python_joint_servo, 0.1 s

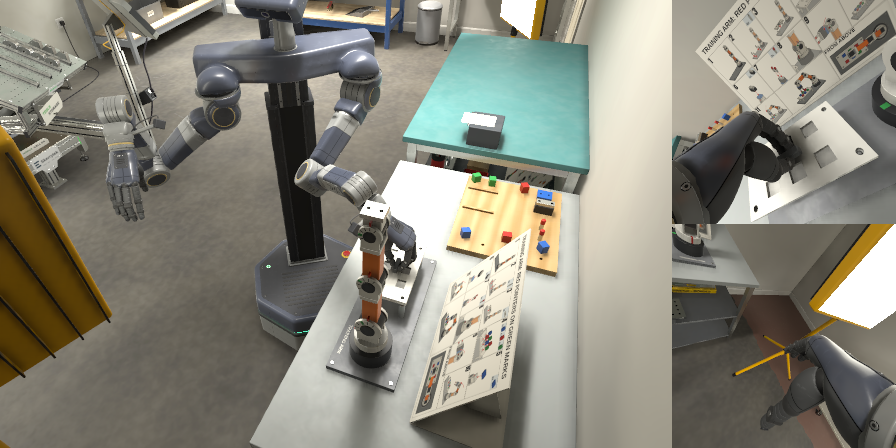R joints 83 60 -29 112 69 -115 -2, 348 -438 258, 0 0 -100, 100 0 0, 96, tips 15 -12 123, 21 106 124, 4 106 125, -13 107 122, -28 104 102. L joints -45 55 53 82 -69 -85 37, 569 200 108, 0 0 -100, -55 -84 0, 7, tips 15 -36 124, 23 -57 126, 6 -57 125, -10 -42 56, -22 -42 51. Torso joints 502. Base. Camera 1328 -74 972, -73 11 -67, 18 98 -3
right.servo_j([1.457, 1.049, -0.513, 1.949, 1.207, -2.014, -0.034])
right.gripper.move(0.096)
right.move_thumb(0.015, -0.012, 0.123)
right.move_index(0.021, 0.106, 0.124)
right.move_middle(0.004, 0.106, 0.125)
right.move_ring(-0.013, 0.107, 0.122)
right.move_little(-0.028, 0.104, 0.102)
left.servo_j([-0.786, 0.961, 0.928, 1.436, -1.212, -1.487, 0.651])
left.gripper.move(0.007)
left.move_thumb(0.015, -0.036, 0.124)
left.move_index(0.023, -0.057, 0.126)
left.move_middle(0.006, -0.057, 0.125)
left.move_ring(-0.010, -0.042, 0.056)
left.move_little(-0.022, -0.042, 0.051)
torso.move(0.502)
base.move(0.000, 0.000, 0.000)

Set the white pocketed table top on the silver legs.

left.servo_j([-0.786, 0.961, 0.924, 1.435, -1.218, -1.488, 0.659])
left.gripper.move(0.000)
left.move_thumb(0.018, -0.056, 0.117)
left.move_index(0.022, -0.047, 0.122)
left.move_middle(0.005, -0.047, 0.121)
left.move_ring(-0.011, -0.043, 0.056)
left.move_little(-0.021, -0.042, 0.051)
